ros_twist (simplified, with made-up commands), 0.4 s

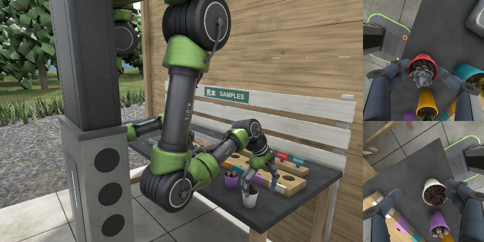R 380 -218 871, -2 1 -100, -92 39 2, 90, tips 0 -55 146, 12 54 147, -12 50 147. L 355 177 855, -1 0 -100, 94 34 -1, 48, tips 0 33 145, 12 -33 146, -12 -33 146. Base. Camera -288 -658 1320, 58 78 -25, 80 -60 -1

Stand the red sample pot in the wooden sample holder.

right_twist: {linear: {x: 0.002, y: 0.000, z: 0.011}, angular: {x: 0.00, y: 0.00, z: 0.00}}
right_gripper: {position: 0.088}
right_thumb: {thumb_x: 0.000, thumb_y: 0.000, thumb_z: 0.000}
right_index: {index_x: 0.000, index_y: 0.000, index_z: 0.000}
right_middle: {middle_x: 0.000, middle_y: 0.006, middle_z: -0.003}
left_twist: {linear: {x: 0.000, y: 0.000, z: 0.000}, angular: {x: 0.00, y: 0.00, z: 0.00}}
left_gripper: {position: 0.034}
left_thumb: {thumb_x: 0.000, thumb_y: 0.000, thumb_z: 0.000}
left_index: {index_x: 0.000, index_y: 0.000, index_z: 0.000}
left_middle: {middle_x: 0.000, middle_y: 0.000, middle_z: 0.000}
cmd_vel: {linear: {x: 0.000, y: 0.000}, angular: {z: 0.000}}
